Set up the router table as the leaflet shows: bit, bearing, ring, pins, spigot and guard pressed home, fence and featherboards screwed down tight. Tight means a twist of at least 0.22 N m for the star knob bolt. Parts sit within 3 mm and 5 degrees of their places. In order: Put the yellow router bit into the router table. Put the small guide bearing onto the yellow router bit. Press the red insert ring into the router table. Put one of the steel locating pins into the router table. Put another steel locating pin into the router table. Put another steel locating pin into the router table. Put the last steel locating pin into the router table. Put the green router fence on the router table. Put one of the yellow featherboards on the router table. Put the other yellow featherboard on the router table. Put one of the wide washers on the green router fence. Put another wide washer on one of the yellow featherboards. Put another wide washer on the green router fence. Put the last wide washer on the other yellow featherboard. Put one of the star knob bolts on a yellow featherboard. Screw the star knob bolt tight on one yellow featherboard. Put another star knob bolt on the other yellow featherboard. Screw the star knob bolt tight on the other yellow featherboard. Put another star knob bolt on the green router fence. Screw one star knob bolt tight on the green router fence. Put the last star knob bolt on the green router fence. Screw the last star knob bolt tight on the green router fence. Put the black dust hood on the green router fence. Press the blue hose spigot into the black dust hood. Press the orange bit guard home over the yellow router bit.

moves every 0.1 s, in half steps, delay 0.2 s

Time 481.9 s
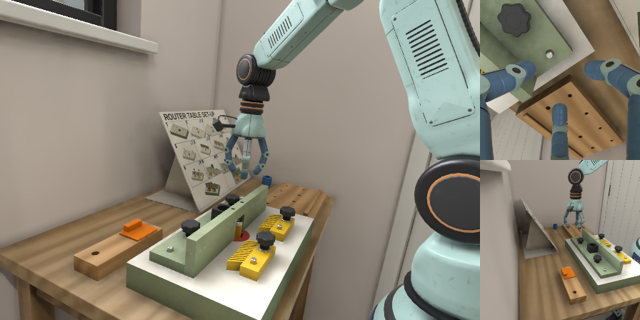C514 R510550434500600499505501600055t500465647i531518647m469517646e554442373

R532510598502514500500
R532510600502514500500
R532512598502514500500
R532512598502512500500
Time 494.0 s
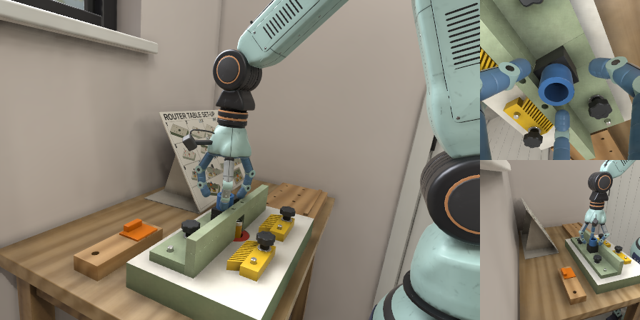C514 R498553391499600500490499600072t500455646i535520646m461526646e559437359

R438460497502470500500t500528493i475486491m530484491
R415492495504450500500t500502500i500501500m504499500
R407516493504436502500t500490502i512507503m492505503
R405530493504428504500
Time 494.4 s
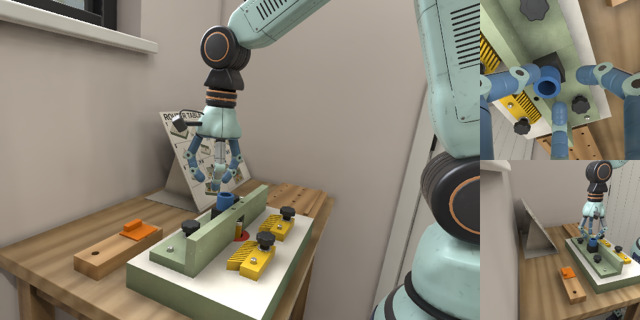C514 R489545390499600502473498596032t500474643i519511642m478512642e559437358

R409538495504426504500
R411542495504428506500m497502500
R417546495502436506500
R431546495502450506500
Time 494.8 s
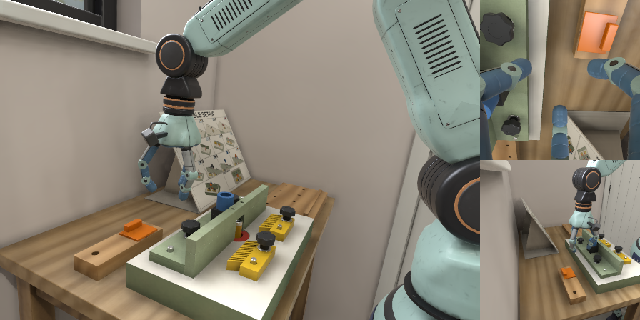C514 R469552389497600503427495569063t500460647i534520647m466519647e544444362

R452542498502466504500
R474534498500482504500
R488522499
R498510500
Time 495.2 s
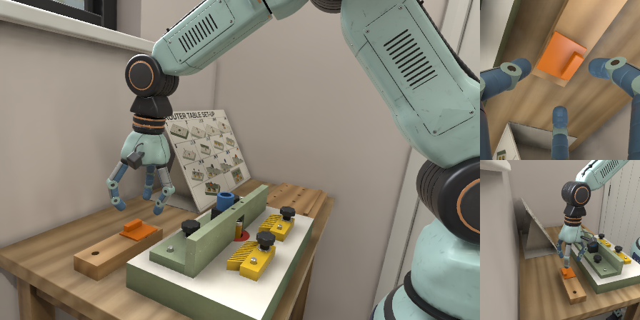C514 R455561388494600503409493541064t500460647i535520647m465520647e531453365

R500502500500500500500
hold
hold
R500516502500502500500
R500532502
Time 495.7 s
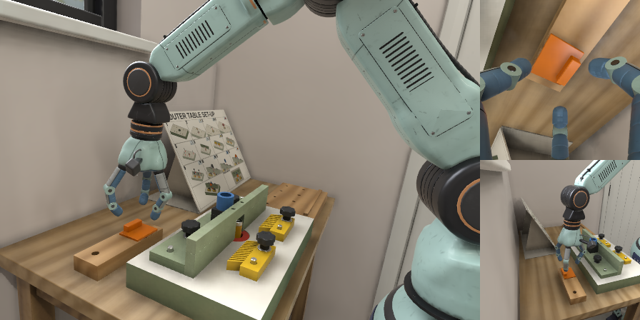C514 R455563388493600503408493540064t500460647i535520647m465520647e529454365

R500542500500502500500
R500542500
R500532500
R500520500
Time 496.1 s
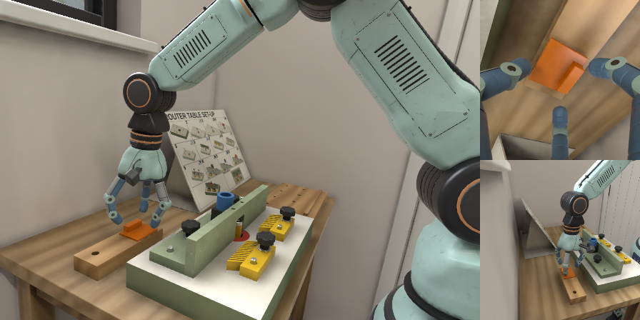C514 R455569388493600503409493541064t500460647i535520647m465520647e527457366

R500510500
hold
hold
hold
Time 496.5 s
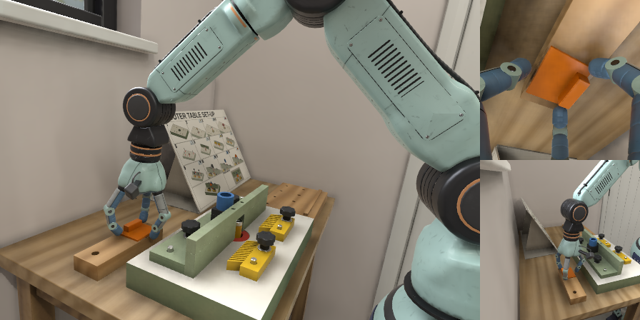C514 R455574388493600503409493541064t500460647i535520647m465520647e525459366

Rt500505500i496497500m504497500
hold
Rt500505500i496498500m504497500
R500500500t500505500i495498500m500501500
Rt500505500i495498500
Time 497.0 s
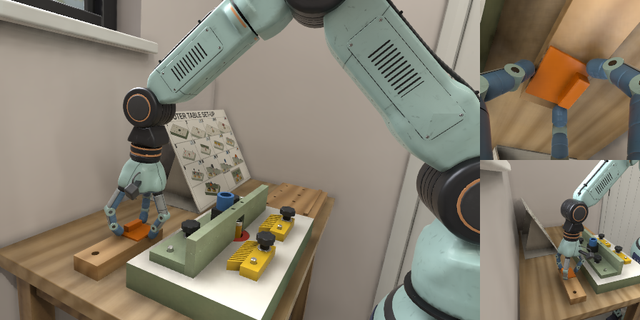C514 R455574388493600503409492541058t500464647i533518647m467519647e525459366

Rt500505500i499500500
Rt500504499i495497499m506497499
Rt500509497i487492496m514492496
Rt500514495i479488492m521487493
Rt500515494m522487492
hold
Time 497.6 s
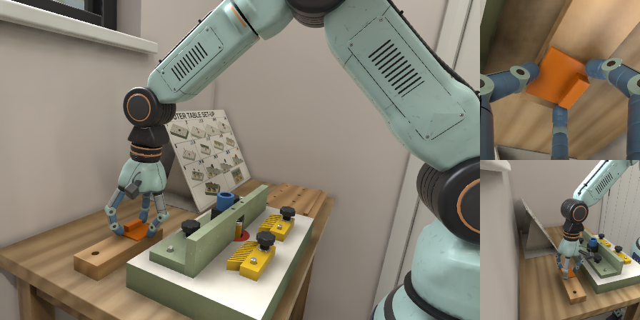C514 R455574388493600503409492541055t500469647i532518647m467519647e525458366

hold
Rt500509497
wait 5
R500498500
R500490500
R500480500
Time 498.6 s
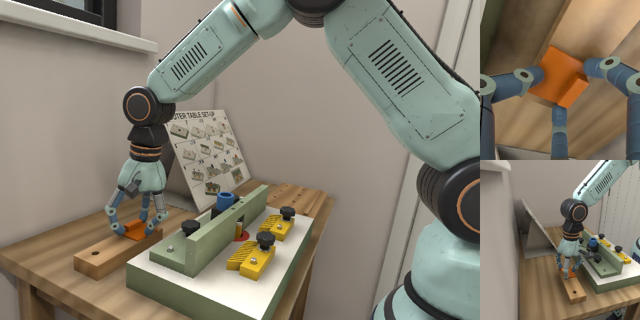C514 R455574388493600503409493541050t500474645i532516647m468518647e525459367

R502472500
R508458499
R518436499
R536422499
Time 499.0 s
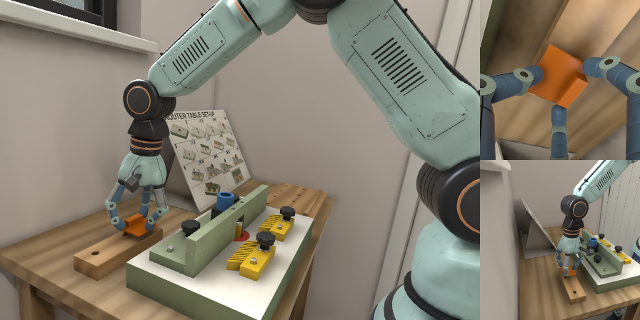C514 R455570388493600503409492541050t500473645i532515647m467517647e527457366

R560424499
R578438498
R588452499
R594462499
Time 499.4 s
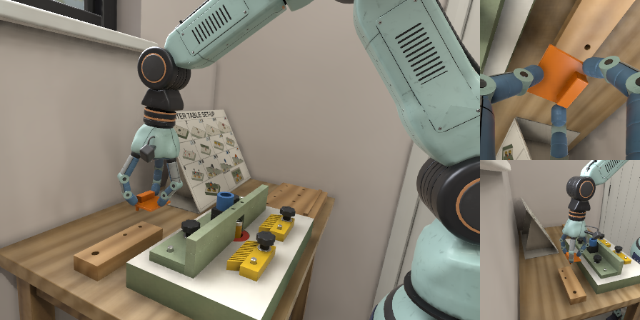C514 R463555388492600503409492541050t500473645i532515647m467517647e538447363

R598468496
R600474498
R602476498
R598484498500502498500
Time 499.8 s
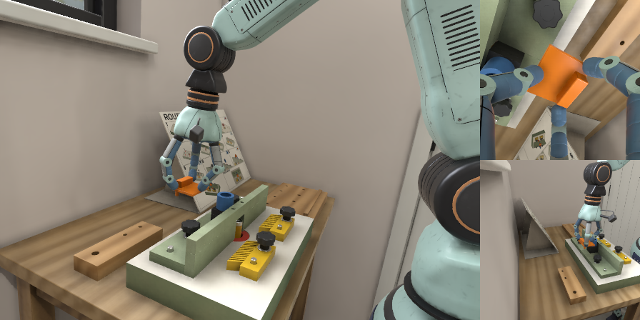C514 R483546387492600503409492541050t500473645i532515647m467517647e557438358

R588496497
R564510499
R534522499
R512522501
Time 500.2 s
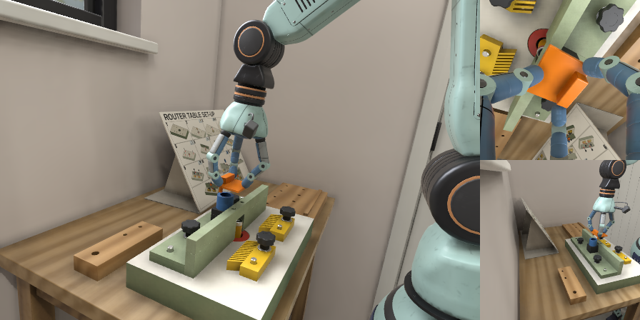C514 R504542387492600503409491542050t500473645i532515647m467517647e574433351

hold
hold
hold
R500502500
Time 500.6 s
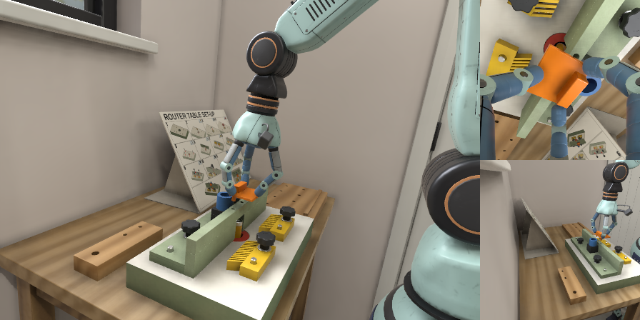C514 R509546387493600503409492542050t500473645i532515647m467517647e575433350

R502508500500498500500
R502510500
R500510500498498500500
R500512500498496500500
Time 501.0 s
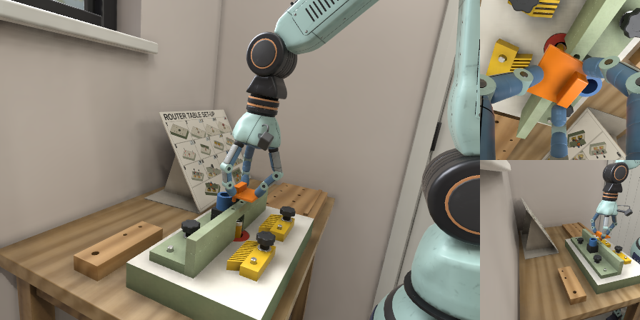C514 R509547387493600503409492541050t500473645i532515647m467517647e575433350

R502512500
R502508500
R500504500
R498502500
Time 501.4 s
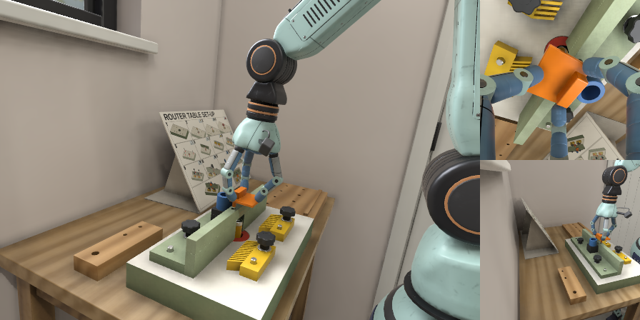C514 R509549387493600502408493539050t500473645i532515647m467517647e573433351

R498502500
R500502500
hold
R502500500
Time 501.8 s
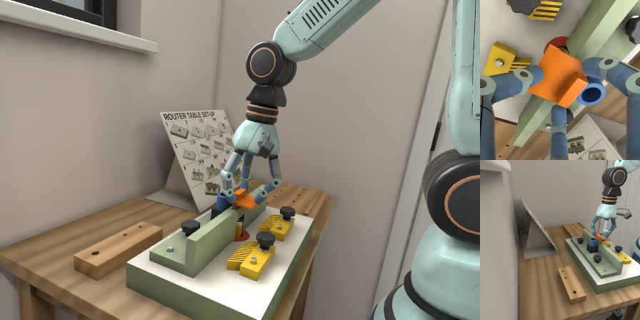C514 R509550387493600502408493539050t500473645i532515647m467517647e573433352

hold
R500502500
hold
R500506500
R500508500
